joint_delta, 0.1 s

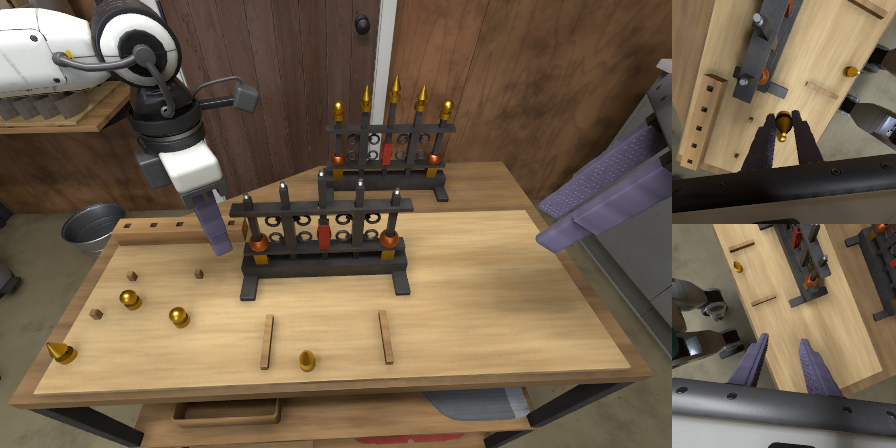R joints 126 75 -99 122 -64 87 -9, 374 -254 292, 17 29 -94, 86 -51 0, 47. L joints 107 36 -102 99 -76 86 3, 463 154 187, -1 0 -100, -85 -53 1, 25. Torso joints 361. Base. Head -3 46. Camera 150 -4 531, 69 -4 -72, -5 -100 0

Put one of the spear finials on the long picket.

L526442508445530516667476 B500500500 E501500
